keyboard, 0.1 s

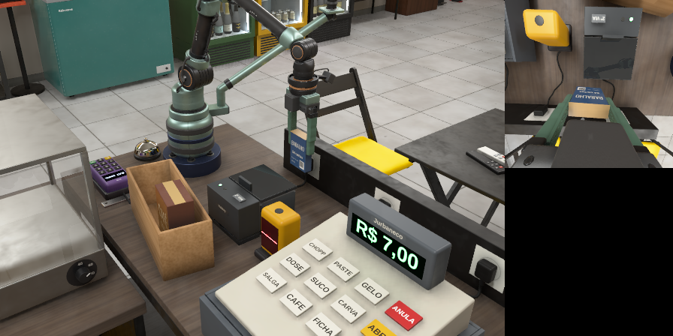R 114 584 1146, 1 100 -1, -53 1 85, 62. Camera 791, 0 49 87, 100 1 0

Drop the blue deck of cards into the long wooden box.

> a20 r10 s1 e3 x4
